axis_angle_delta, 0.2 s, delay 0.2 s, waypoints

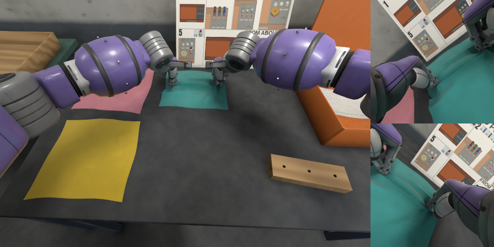R 666 -119 14, 2 0 -100, 100 8 2, 0, tips 15 49 118, 25 47 125, 4 33 116, -10 43 56. L 668 48 15, 2 0 -100, -100 9 -2, 0, tips 16 -50 123, 25 -48 125, 6 -46 125, -10 -43 56. Base. Head 0 54. Camera 171 0 445, 59 0 -81, 0 -100 0

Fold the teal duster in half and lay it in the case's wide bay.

right position: 0.0 0.1 0.6; rotation: 0.06 0.79 0.61 0.8; thumb: 0.4 2.1 -1.2; index: -0.8 -2.0 -1.1; middle: -0.1 -0.3 -0.1; ring: 0.0 0.0 0.0
left position: 0.0 -0.1 0.4; rotation: 0.07 0.99 -0.15 0.9; thumb: 0.5 -3.6 -2.2; index: -0.8 2.0 -1.0; middle: -0.3 1.8 -1.3; ring: 0.0 0.0 0.0
base: 0.0 0.0 0.0
head: -0.1 -0.1
